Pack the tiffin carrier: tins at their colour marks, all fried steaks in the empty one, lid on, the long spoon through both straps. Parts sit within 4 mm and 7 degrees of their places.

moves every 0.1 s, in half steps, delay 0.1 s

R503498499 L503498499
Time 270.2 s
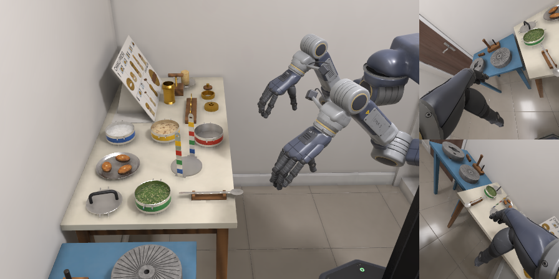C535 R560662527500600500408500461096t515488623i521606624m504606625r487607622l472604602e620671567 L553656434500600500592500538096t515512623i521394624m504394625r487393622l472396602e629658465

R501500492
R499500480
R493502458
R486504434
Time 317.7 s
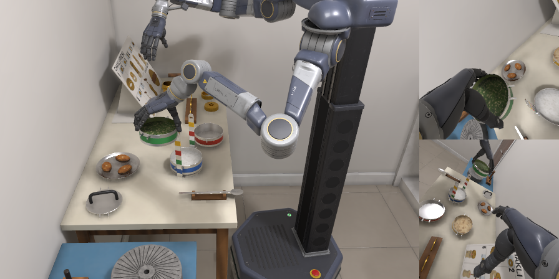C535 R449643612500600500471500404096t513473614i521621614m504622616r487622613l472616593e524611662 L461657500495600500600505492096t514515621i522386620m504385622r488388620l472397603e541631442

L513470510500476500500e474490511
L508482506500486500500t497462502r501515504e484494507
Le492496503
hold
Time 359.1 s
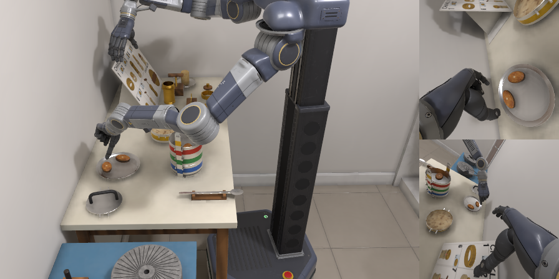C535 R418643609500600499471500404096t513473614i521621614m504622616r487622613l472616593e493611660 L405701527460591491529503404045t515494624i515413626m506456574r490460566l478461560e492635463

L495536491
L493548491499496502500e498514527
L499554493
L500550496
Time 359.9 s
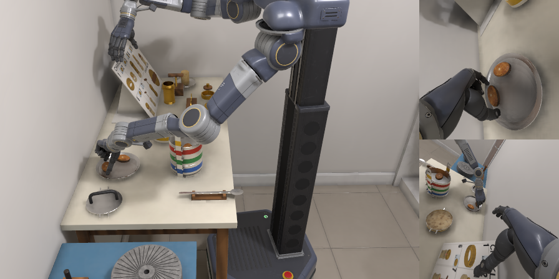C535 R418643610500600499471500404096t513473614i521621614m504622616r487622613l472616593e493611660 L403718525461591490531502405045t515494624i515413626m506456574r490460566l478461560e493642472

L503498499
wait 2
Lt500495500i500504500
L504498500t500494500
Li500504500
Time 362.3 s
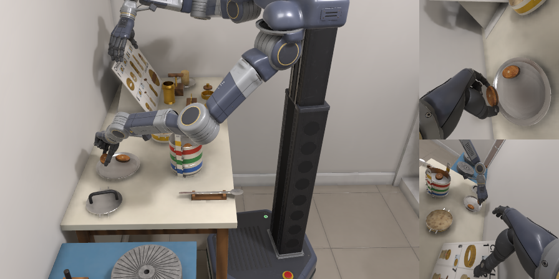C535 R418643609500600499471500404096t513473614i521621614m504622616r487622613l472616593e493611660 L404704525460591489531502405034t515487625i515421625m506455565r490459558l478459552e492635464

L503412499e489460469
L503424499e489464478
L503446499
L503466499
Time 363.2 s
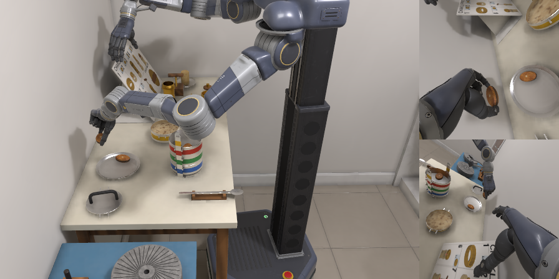C535 R418643609500600499471500404096t513473614i521621614m504622616r487622613l472616593e493611660 L404686525461591489531502405034t515487625i515421625m506455565r490459558l478459552e490627458

B479494500
B464490500
B452488499
B446487499
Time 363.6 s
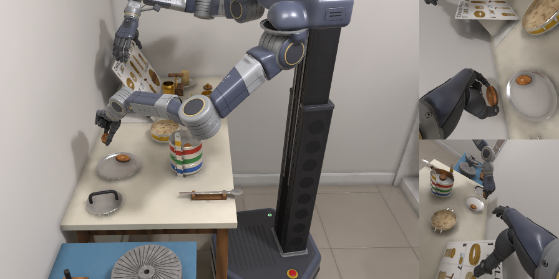C535 R428643613501600500471500404096t513473614i521621614m504622616r487622613l472616593e507611666 L413687528461592490531502405034t515487625i515421625m506455565r490459558l478459552e504627463

B446486499
B451487500
B460490500
B473493500
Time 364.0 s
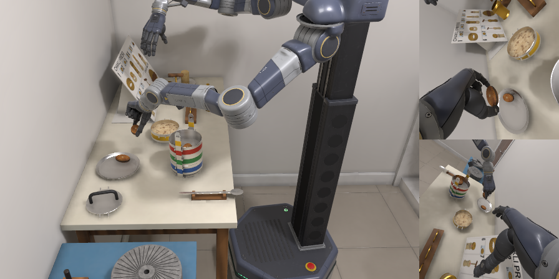C535 R452642624500600499471499404096t513473614i521621614m504622616r487622613l472616593e527611674 L437685539460591489530502405034t515487625i515421625m506455565r490459558l478459552e524627472

B487497500
hold
hold
hold
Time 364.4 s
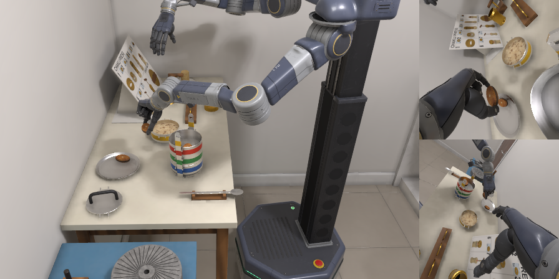C535 R456643625500600499471500404096t513473614i521621614m504622616r487622613l472616593e530611675 L441686540460591490531502405034t515487625i515421625m506455565r490459558l478459552e527627473

hold
hold
hold
hold
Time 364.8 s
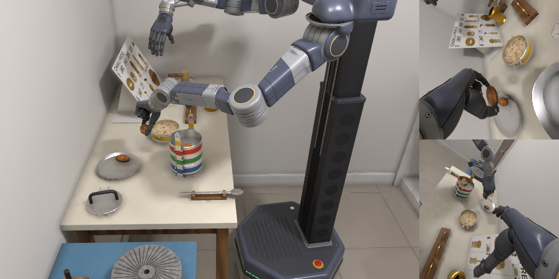C535 R456643625500600499471500404096t513473614i521621614m504622616r487622613l472616593e531611675 L441686540460591490530502405034t515487625i515421625m506455565r490459558l478459552e527627473

hold
L509492493
R503498499 L524482488500502500500
L545466480501504498500
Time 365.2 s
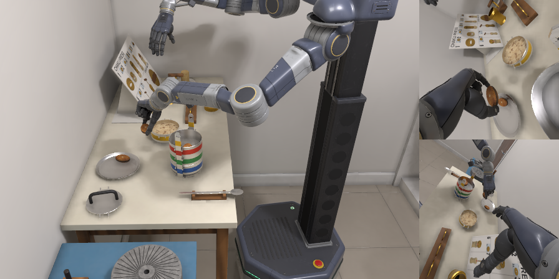C535 R456643625500600499471500404096t513473614i521621614m504622616r487622613l472616593e531611675 L442685539461591490530502405034t515487625i515421625m506455565r490459558l478459552e529627471

L563452472503504497500t500492499r499499500
L573442465503504497500e542484439
L578438463503506497500e547480439
L575442464502506496500e548482446
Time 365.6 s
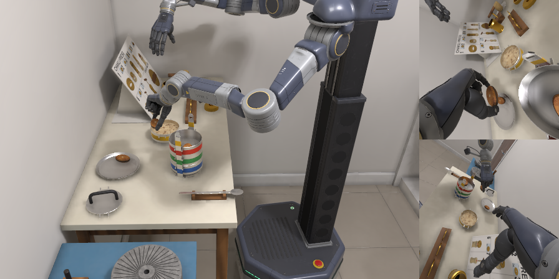C535 R456643625500600499471500404096t513473614i521621614m504622616r487622613l472616593e531611675 L456674534461592492527504404034t514486624i515420625m506455565r490458558l478459552e538624458

L567450469502504496500e543484457
L550462479
L531476487501502498500
L516488493
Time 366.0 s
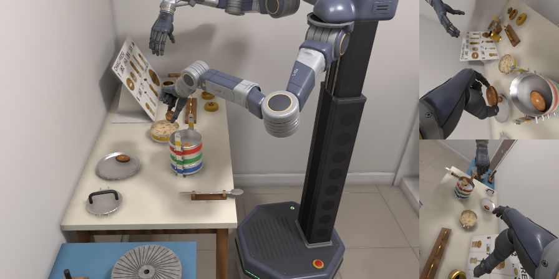C535 R456642625500600500471500404096t513473614i521621614m504622616r487622613l472616593e531611675 L468664528462593494525504403034t514486624i515420625m506455565r490458558l478459552e546621450

hold
hold
hold
hold
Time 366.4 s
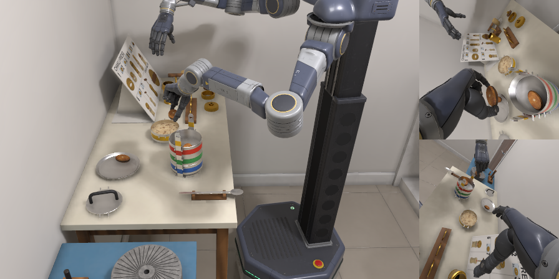C535 R456643625500600499471500404096t513473614i521621614m504622616r487622613l472616593e531611675 L469664528463593495524504403034t514486624i515420625m506455565r490458558l478459552e547621450

hold
L507510499501502498500
L510524497503502497500
L510548497
L505568498
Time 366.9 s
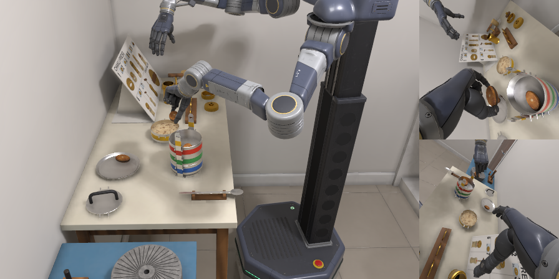C535 R456643625500600499471500404096t513473614i521621614m504622616r487622613l472616593e531611675 L470668528464593496523505403034t514486624i515420625m506455565r490458558l478459552e549625451

L503576499e509534515
L503572499500500500500e505528513
L503556499
L503540499
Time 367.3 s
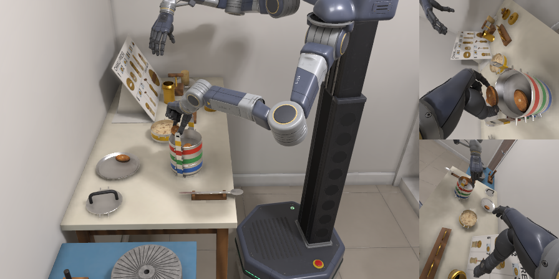C535 R456643625500600500471500404096t513473614i521621614m504622616r487622613l472616593e531611675 L470685527465593497523505403034t514486624i515420625m506455565r490458558l478459552e551632453

L503530499
L504528500
L503528499
L503526499
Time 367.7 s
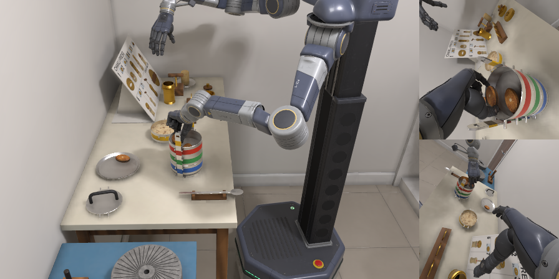C535 R456643625500600500471500404096t513473614i521621614m504622616r487622613l472616593e531611675 L470691527465593496523505403034t514486624i515420625m506455565r490458558l478459552e552635455

L503524499
L503520499
L503512499
L503504499t500495500i501505500
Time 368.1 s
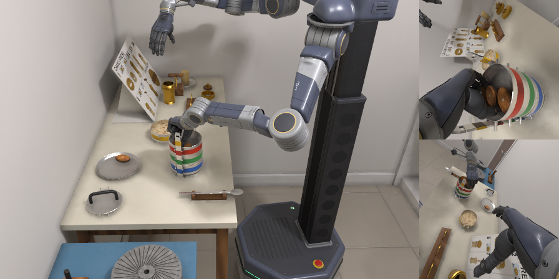C535 R456643625500600500471500404096t513473614i521621614m504622616r487622613l472616593e531611675 L470696527464593497523505403034t514486624i515420625m506455565r490458558l478459552e553637456

Lt500498500i500502500
Lt501501500i500499500
Lt501502500i500498500
Lt501504500i500497500
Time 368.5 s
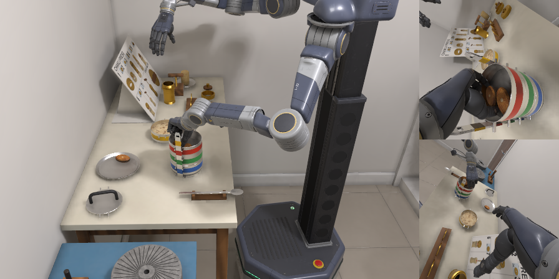C535 R456643625500600499471500404096t513473614i521621614m504622616r487622613l472616593e531611675 L471696528464593496523505403035t514487624i515419625m506455565r490458558l478459552e552637457

Li500497500
Lt501504500
Li500497500
Lt502503500
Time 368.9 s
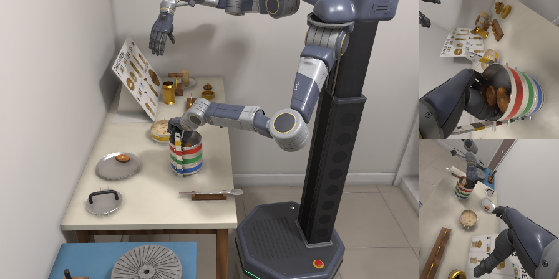C535 R456643625500600499471500404096t513473614i521621614m504622616r487622613l472616593e531611675 L470696527464593496523505403039t513490624i515417625m506455565r490458558l478459552e552637457

Lt502503500i499496499
Lt502504500
hold
Lt503504500
Li500495500
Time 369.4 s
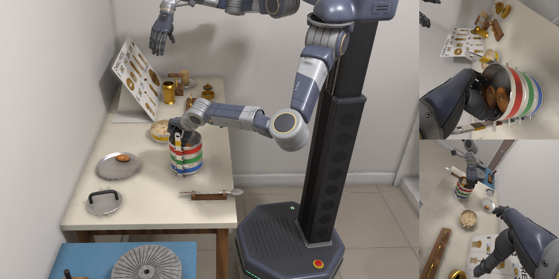C535 R456643625500600499471500404096t513473614i521621614m504622616r487622613l472616593e531611675 L470696527464593496523505403039t513490624i515418625m506455565r490458558l478459552e552637457

L503500497t503505500
L510498497500500506500i500494500
L517492501499500513500e519500491
L520482504498500516500
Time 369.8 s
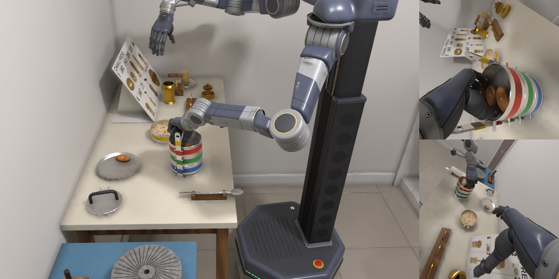C535 R456643625500600499471500404096t513473614i521621614m504622616r487622613l472616593e531611675 L471696527461592496523505403042t515491624i515414625m506455565r490458558l478459552e555637455

L516470502497498514500t500501500i500500501
L511454500499498508500t499498500i500503500m500501503r500500502l500500502
L504440500t499497500i500504500m500501505r501502503l500501504
L502448501m500500506r501503504l500501503
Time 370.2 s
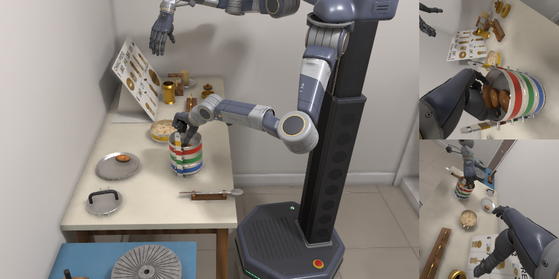C535 R456642625500600499471500404096t513473614i521621614m504622616r487622613l472616593e531611675 L474688528454589494523505403043t515493624i515414625m506456566r490458559l478459553e558636453

L502466501m500500506r500502504
L503482499r500500502l501500502
Lr500500502
Lm500500501r500500502
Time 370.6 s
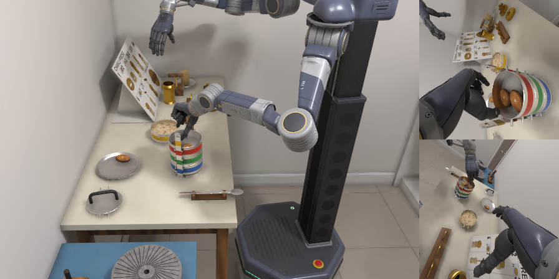C535 R456643625500600499471500404096t513473614i521621614m504622616r487622613l472616593e531611675 L474681528454589494523505403041t515491624i515416625m506456573r490460563l478460557e557634452

Ll500500502
Lr500500502
Lr500499501
L502500501r500499501l500501501
hold
L500500500
hold
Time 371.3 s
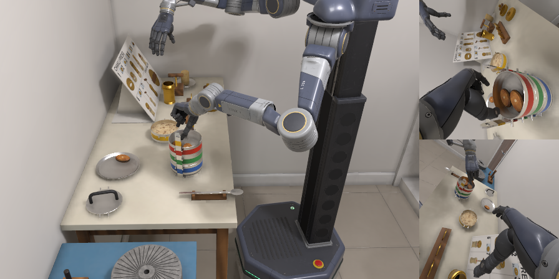C535 R456643625500600500471500404096t513473614i521621614m504622616r487622613l472616593e531611675 L473682528454589494523505403041t515491624i515416625m506456574r490460566l478461559e557634452

hold
hold
L500494506500498494500
L497488514502496486500
L492482520505494478500
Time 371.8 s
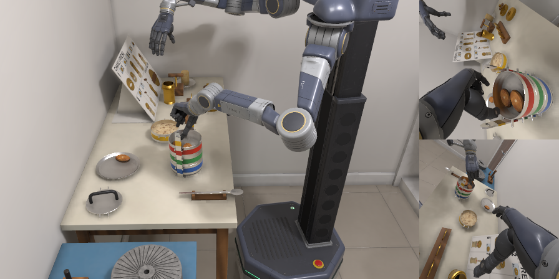C535 R456642625500600500471500404096t513473614i521621614m504622616r487622613l472616593e531611675 L473681529457590494525505403041t515491624i515416625m506456574r490460566l478461559e553633453

L488480525507492473500
L486478529506490470500e439470522
L486478529506490470500
L486476529506490470500
